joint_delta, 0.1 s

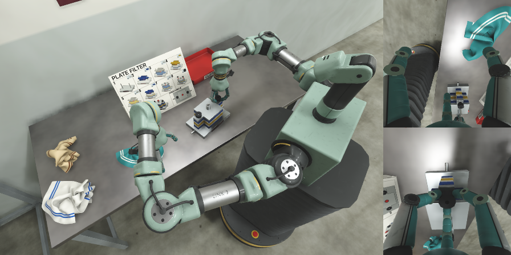R joints 92 26 -85 105 -126 117 78, 467 -80 128, 0 -1 -100, -79 61 -1, 26, tips 0 -21 146, 18 10 146, -18 11 146. L joints 108 62 -92 105 -123 127 21, 448 362 210, 0 0 -100, 93 38 0, 142, tips 0 82 147, 71 -41 147, -71 -41 147. Torso joints 351. Base. Camera 83 549 913, 39 -41 -82, -77 -63 -5

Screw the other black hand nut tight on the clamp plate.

R470497541504450552780485t500518492i479489488m519486488 B500500500
